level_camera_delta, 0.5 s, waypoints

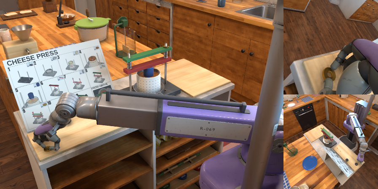R -362 683 793, 0 100 0, -94 0 35, 3, tips 18 30 104, 18 65 105, 7 32 74, -8 28 67, -17 31 58. Camera 698, -2 50 86, 100 3 0

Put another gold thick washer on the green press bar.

R505475505500500500497t500503498i501494498m500501498r500500498l501500501
